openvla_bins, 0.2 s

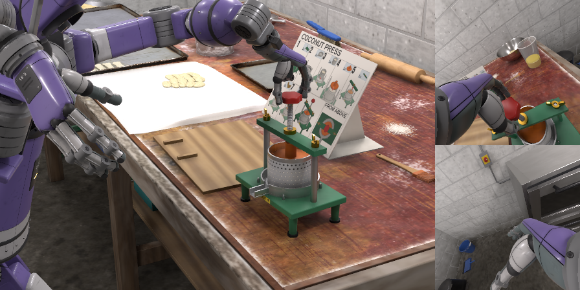R -136 -23 950, 75 43 51, 11 68 -73, 96, tips 15 -12 123, 21 106 124, 4 106 125, -13 107 122. L 172 -115 1695, 3 92 39, -80 26 -55, 57, tips 15 -10 124, 23 -83 125, 7 -83 125, -10 -40 66. Base. Camera 1678, -3 -92 -40

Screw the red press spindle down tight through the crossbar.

128 128 128 128 128 128 255 128 128 128 128 128 128 128 128 128 128 128 128 128 128 128 128 114 122 152 128 128 128 128 128 128 128 128 128 128 128 128 128 128 128
